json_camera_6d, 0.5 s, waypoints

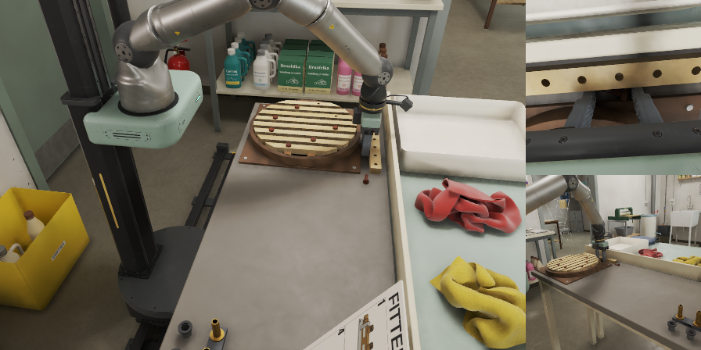R 289 -82 1198, 2 78 62, -17 62 -77, 45. Base. Camera 703, -2 -78 -62
{"arm": {"position": [0.289, -0.082, 1.198], "rotation": [0.985, 0.094, -0.146, -0.173, 0.616, -0.769], "gripper": 0.045}, "base": [0.000, 0.000, 0.000]}

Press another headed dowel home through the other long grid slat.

{"arm": {"position": [0.289, -0.080, 1.198], "rotation": [0.985, 0.093, -0.146, -0.172, 0.616, -0.769], "gripper": 0.000}, "base": [0.000, 0.000, 0.000]}
